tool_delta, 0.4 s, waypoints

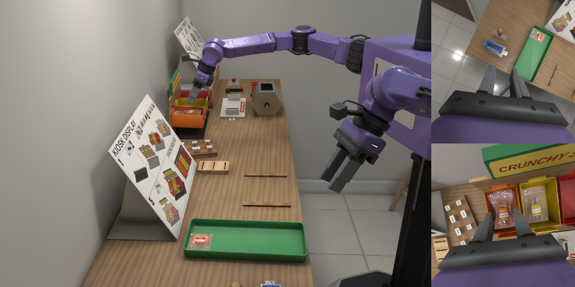R -112 571 1606, -45 89 3, 7 0 100, 44. L 220 452 756, -49 87 -9, -18 0 98, 32. Base. Camera 725, -1 43 90, 100 3 0

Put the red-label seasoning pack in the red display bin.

R476404395509501485500 L500500500 B500500500
